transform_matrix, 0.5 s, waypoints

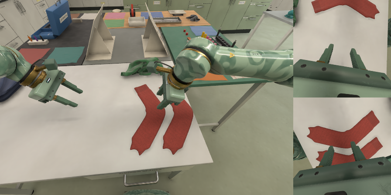R 441 -51 982, 17 31 -94, 99 -3 17, 50. L 453 273 980, 13 -50 -85, -98 5 -17, 50. Base. Head 0 50. Camera 159 0 1330, 64 0 -77, 0 -100 0
right matrix: -0.021 0.985 0.170 0.441 0.951 -0.032 0.306 -0.051 0.307 0.169 -0.937 0.982; gripper: 0.050
left matrix: -0.127 -0.984 0.126 0.453 -0.862 0.047 -0.505 0.273 0.491 -0.173 -0.854 0.980; gripper: 0.050
base: 0.000 0.000 0.000
head: 0.002 0.871

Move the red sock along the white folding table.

right matrix: 0.130 0.981 0.141 0.415 0.963 -0.159 0.219 -0.070 0.238 0.108 -0.965 0.972
left matrix: 0.018 -0.987 0.162 0.504 -0.851 -0.100 -0.516 0.175 0.525 -0.129 -0.841 0.969
